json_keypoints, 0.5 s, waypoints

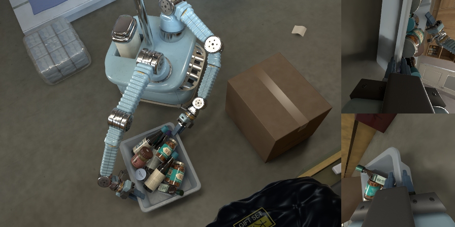R 133 -813 104, 75 -12 -65, -62 -48 -63, 24. L 217 -422 111, -48 -73 -49, -41 -30 86, 17. Camera 559 -1060 1738, -22 41 -89, 96 27 -11
{"right": {"points": [42.9, -799.4, 181.7, 146.7, -802.8, 117.6, 119.5, -823.8, 89.9]}, "left": {"points": [274.3, -334.7, 169.0, 209.0, -427.7, 126.3, 224.1, -416.6, 94.8]}}

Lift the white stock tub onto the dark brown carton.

{"right": {"points": [45.7, -797.1, 219.6, 141.2, -805.0, 146.8, 128.9, -814.6, 134.3]}, "left": {"points": [271.6, -336.7, 205.3, 210.1, -427.8, 156.2, 218.1, -421.6, 138.9]}}
